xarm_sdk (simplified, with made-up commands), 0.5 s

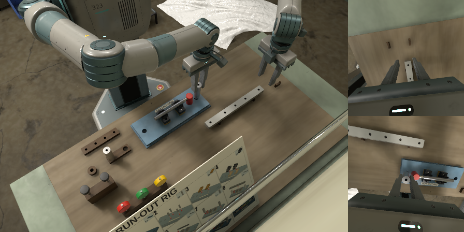R 422 178 103, 2 -6 -100, 15 -99 7, 26. L 505 440 91, 0 0 -100, 99 15 0, 48. Base. Camera 959 -162 977, -46 20 -87, 45 89 -4
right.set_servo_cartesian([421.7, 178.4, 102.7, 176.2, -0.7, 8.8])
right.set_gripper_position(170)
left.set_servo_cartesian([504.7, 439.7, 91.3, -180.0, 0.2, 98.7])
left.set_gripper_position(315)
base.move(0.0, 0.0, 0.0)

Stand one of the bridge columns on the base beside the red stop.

right.set_servo_cartesian([424.8, 177.5, 100.8, 176.6, -0.5, 8.9])
right.set_gripper_position(105)
left.set_servo_cartesian([504.8, 440.0, 91.0, -180.0, 0.2, 98.7])
base.move(-0.1, 0.1, 0.0)
